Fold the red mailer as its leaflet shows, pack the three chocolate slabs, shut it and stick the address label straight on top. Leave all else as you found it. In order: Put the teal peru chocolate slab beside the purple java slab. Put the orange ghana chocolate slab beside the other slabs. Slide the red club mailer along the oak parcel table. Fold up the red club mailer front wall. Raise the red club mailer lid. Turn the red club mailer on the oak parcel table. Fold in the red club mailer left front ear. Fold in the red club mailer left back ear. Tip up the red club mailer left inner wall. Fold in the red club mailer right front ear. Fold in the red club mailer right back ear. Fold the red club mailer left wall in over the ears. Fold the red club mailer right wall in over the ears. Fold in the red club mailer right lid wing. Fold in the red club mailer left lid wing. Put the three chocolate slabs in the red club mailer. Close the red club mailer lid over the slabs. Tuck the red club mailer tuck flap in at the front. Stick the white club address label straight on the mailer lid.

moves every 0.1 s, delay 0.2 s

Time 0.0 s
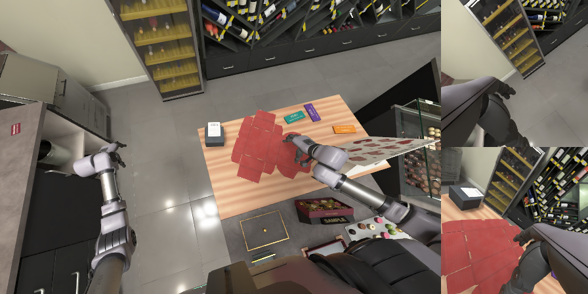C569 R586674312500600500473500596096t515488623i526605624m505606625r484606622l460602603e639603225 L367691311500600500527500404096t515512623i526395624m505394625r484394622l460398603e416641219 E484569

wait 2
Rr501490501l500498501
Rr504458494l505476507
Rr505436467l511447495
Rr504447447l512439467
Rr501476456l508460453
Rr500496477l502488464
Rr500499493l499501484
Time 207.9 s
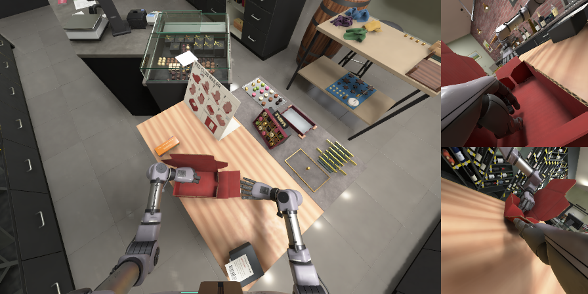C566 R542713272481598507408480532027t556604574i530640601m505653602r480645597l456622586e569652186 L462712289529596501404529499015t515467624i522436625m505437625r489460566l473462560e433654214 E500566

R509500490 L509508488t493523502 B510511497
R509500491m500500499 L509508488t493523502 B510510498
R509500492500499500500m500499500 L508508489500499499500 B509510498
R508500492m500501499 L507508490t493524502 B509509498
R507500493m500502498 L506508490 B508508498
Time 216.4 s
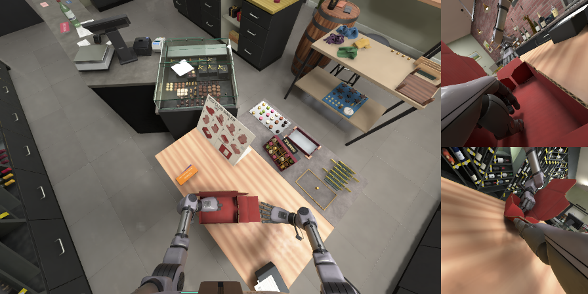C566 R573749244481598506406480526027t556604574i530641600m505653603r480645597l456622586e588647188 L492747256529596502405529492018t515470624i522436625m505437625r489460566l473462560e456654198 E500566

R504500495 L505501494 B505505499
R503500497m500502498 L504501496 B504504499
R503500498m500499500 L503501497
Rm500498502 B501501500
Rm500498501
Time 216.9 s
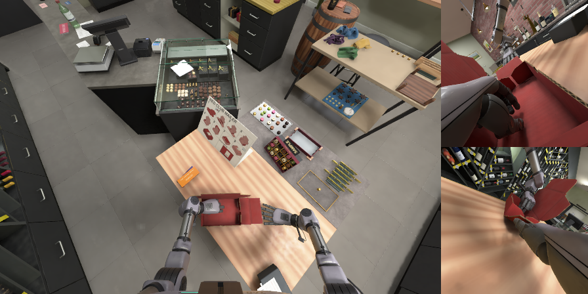C566 R576750242481598506405480525028t556604574i530641600m505654602r480645597l456622586e590646188 L494747253529596502405529491017t515469624i522436625m505437625r489460566l473462560e458653195 E500566

Rm500504495 Lt500504501
Rm500504495
Ri500503496
hold
Ri500503495 Lt499505500
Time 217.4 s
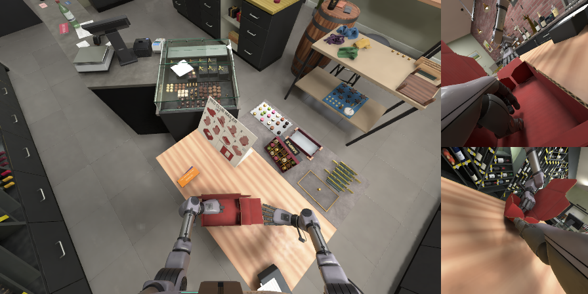C566 R576750242481598506405480525026t556604574i530641600m505650606r480645597l456622586e590646188 L495747253529596502405529491017t515468624i522436625m505437625r489460566l473462560e458653195 E500566

Ri500504494
hold
Ri501504493 Lt500505501
Ri501504493 L500500500
Ri501504493 L500501500
Ri501504492 L499504500
R496498500500499500500i501505491 L499506500
R490494501500497500500i501505491 L500508499
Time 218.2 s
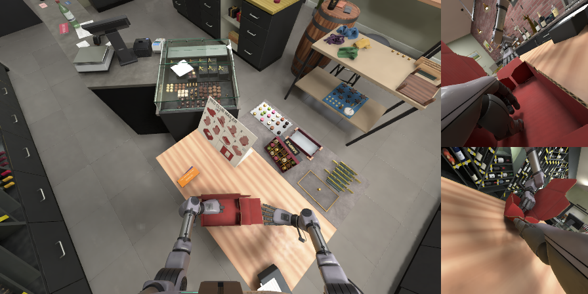C566 R576750242481598506405480525027t556604574i530643598m505650606r480645597l456622586e590646188 L495748253529596502405529491018t515470624i522436625m505437625r489460566l473462560e458653195 E500566

R484491502500496501500i500503494 L501508499
R482489503500495501500i500501498 Lt498507503
R481489504500494501500i500499500 Lt497509503
R480489504500493500500i500500501 L503507498
R480490505500493500500i500500501 Lt497511503
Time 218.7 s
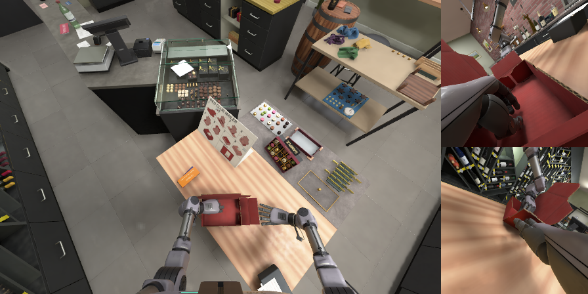C566 R570746243480598505404479520029t556604574i531647590m505650606r480645597l456622586e587646185 L494748253528596502404528491013t517465622i522436625m505437625r489460566l473462560e458653196 E500566

R479491505499492500500i500500502 Lt496512503
R485494505500494500500i500499502 Lt496513503
R494497502i500498504m500504495 Lt496514503
Ri500498504m500504494 Lt496515503
Ri500498504m500505493 Lt496516503
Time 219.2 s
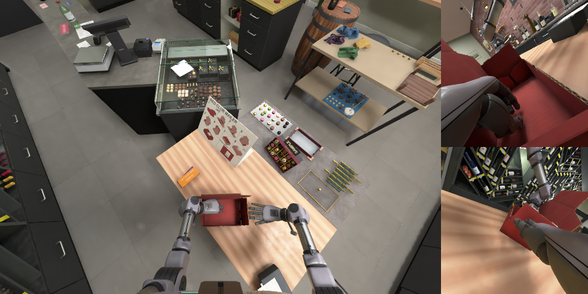C566 R559742245479598502403479508028t556604574i531646592m505650607r480645597l456622586e581649185 L493748253528596502404528491013t516464623i522436625m505437625r489460566l473462560e458653196 E500566

Rm500505493
Rm500505492 Lt496517503
Ri500501499m500505492
R502499499m500505491 Lt496518503
Lt495518503
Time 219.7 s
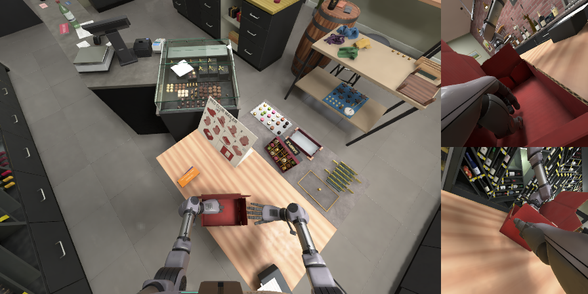C566 R559741245479598502402479507028t556604574i530644597m505650606r480645597l456622586e581649185 L494748253528596502405528491014t516466623i522436625m505437625r489460566l473462560e458653196 E500566

Rm500503492
Rm500502495 Lt495519503
Rm500503495
Rm500500503 Lt495520503
Rt512490506i499494507m500496507r500497503
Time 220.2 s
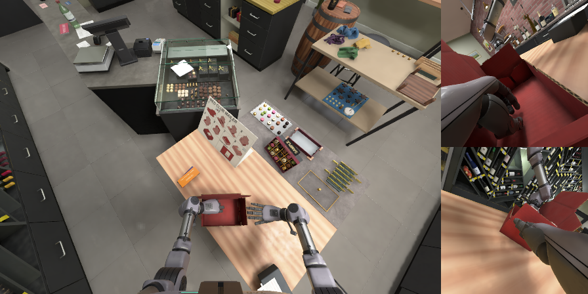C566 R559741245479598502402479507030t556604574i530645595m505653598r480645597l456622586e581648185 L494748253528596502405528491014t516466623i522436625m505437625r489460566l473462560e458653196 E500566

Rt523464523i498483517m500485516r503476517l502490509 Lt495520503
Rt512434540i497474522m500475519r507424517l510453518 Lt495521503
Rt476412545i496467522m500463519r508402481l516422497
Rt445417530m500470514r506423454l514429467
Rt446444511m500478506l507461457 Lt495521503
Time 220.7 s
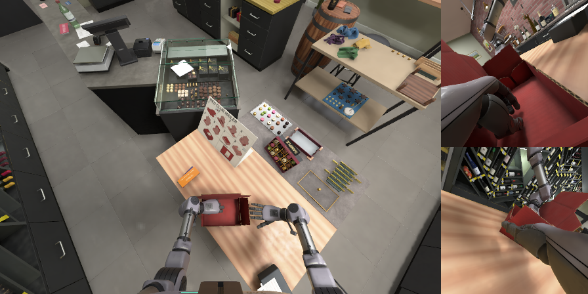C566 R559741245479598502403479507046t576574594i529630611m505641612r483616616l459608597e581648185 L494748253528596502405528491015t516467624i522436625m505437625r489460566l473462560e458653196 E500566

Rt470470499m500486502
Rt487488497m500490500r500499493 Lt495522503
R500499500501499500500t494502500i500498501r500501495l500500497
R500493500506497503500t495509501i499495501m500497500 Lt494523502
R500488499512496507500t498511501i499491501m500495500
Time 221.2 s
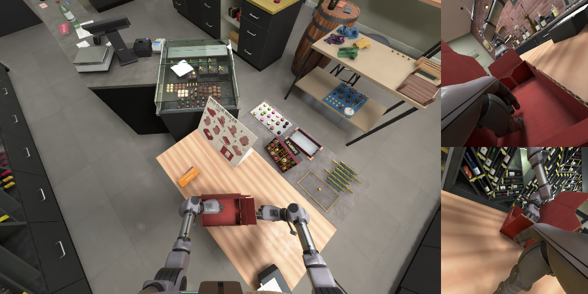C566 R559741245479598502403479507096t520489623i526606624m505603626r489539570l473537561e581648185 L494748253528596502405528491015t516467624i522436625m505437625r489460566l473462560e458653196 E500566

R501486499515495508500t499510500i499490501m500493500
R500486500515495508500t500510500i499490500m500491500 Lt494523501
R498487500514495508500t500510500i499490500m500490500 Lt494523501
R495488500512495508500t500505500i499490500m500489500
R489490500507496508500t500505500i500496500m500495500
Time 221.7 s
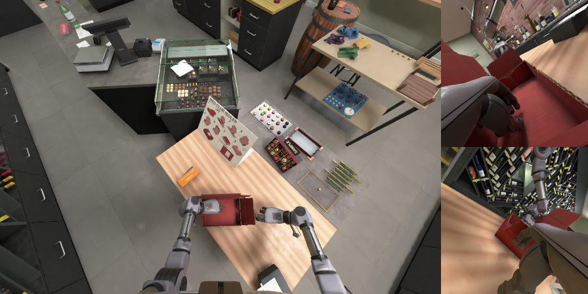C566 R558735246468593519405468495076t515503625i525594626m505594626r489540566l473537560e587645181 L494748253528596502405528491016t515468624i522436625m505437625r489460566l473462560e458653195 E500566

R483492500502497509500t500503500i500496500m500496500
R480494500500497509500t500504500i500499500m500498499
R480495500499497509500t501518498i499491499m500490498r500500498l500501498
R479496501499497510500t502533493i499483498m500483496r500500497l500500497
R479498500500497510500t502532492i499482497r500500497
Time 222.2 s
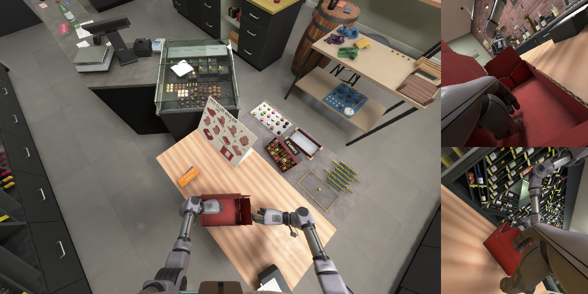C566 R551730246453584527412455484058t515511625i524584626m505583626r489540566l473537560e587645182 L494748253528596502405528491016t515468623i522436625m505437625r489460566l473462560e458653196 E500566

R478500500500497509500t499486502i501506501m500509502r500500501l500500502
R478501500500497508500t498474505m500517504
R478502500500498506500m500520503
R478504499499499503500i500504500m500512501r500500501 Lt495523502
R479508498499499502500m500505500
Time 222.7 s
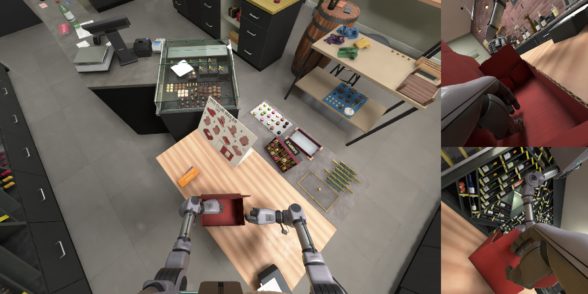C566 R539729246437574524422441480041t515522624i523578626m505578625r489540565l473538559e580650187 L494748253528596502405528491017t515468623i522436625m505437625r489460566l473462560e458653195 E500566

R481512499500499502500m500499500
R484517499500499502500i500504500m500494500
R488518499500499502500i500505500 Lt495521503
R493513499i500504500
hold
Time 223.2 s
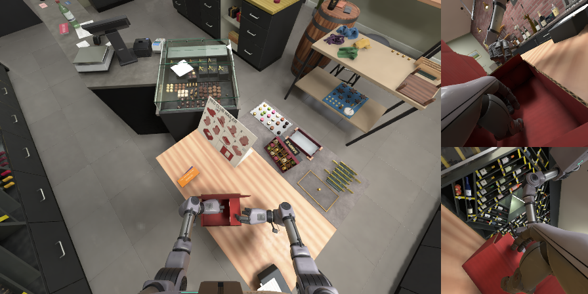C566 R528733246433571522426436478056t515512625i524580625m505586626r489540566l473538560e571653193 L494748253528596502405528491017t515469623i522436625m505437625r489460566l473462560e458653196 E500566

hold
hold
R499501499t500499500i500501500m500499500
R493503499500501498500t500503500m500495499
R487505499500502496500t500504500i500499500m500494499
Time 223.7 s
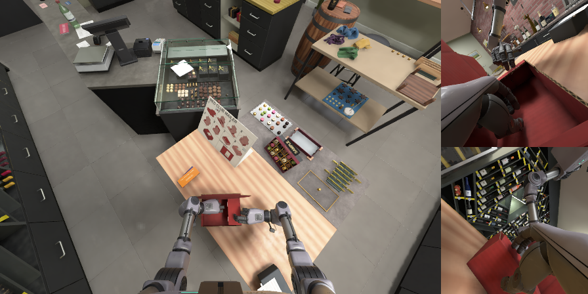C566 R526736246432570522427436478057t515512625i524585625m505583626r489540566l473538560e570653197 L494748253528596502405528491016t516468624i522436625m505437625r489460566l473462560e458653195 E500566

R489505499500502492500i500499500m500494499 Lt494522502
R494504499500503489500t501507499i500496500m500497499
R495504500500504489500t502508499m500499500r500500499l500500498
R497503500500504489500r500500498
R498503500500504490500l500500498
